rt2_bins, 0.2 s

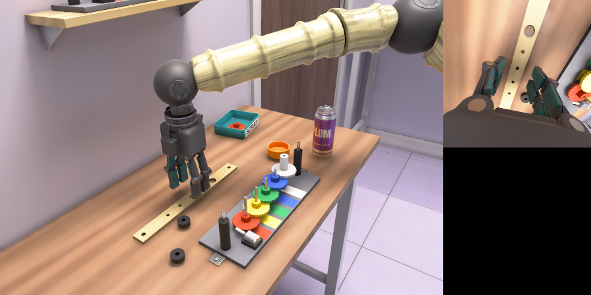R 805 107 50, 0 0 -100, -99 -15 0, 53. Camera 294 456 488, 65 -57 -50, -69 -72 -6

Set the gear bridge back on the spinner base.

0 127 128 113 128 128 128 140
